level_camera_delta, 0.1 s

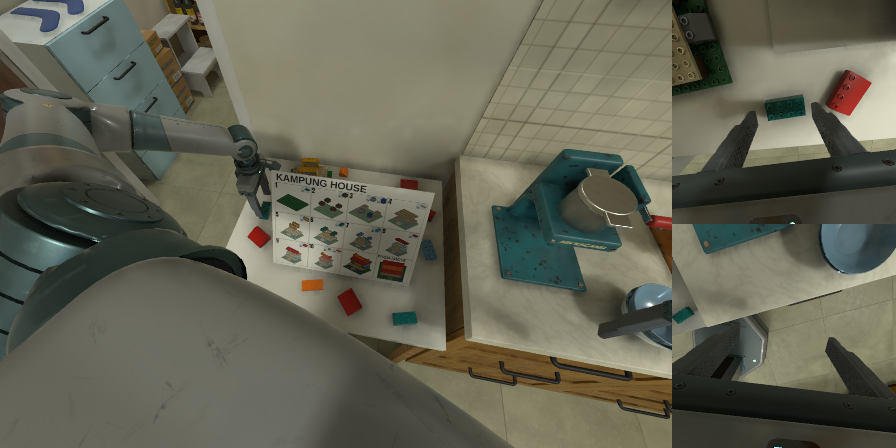R 516 489 52, 0 100 0, 83 0 -56, 128. L -246 747 547, 0 100 0, -14 0 -99, 80. Base. Head 34 58. Camera 801, 0 85 53, 100 0 0

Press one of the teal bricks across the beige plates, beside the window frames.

R500500501500500500500 L499509498500498500500 B500500500
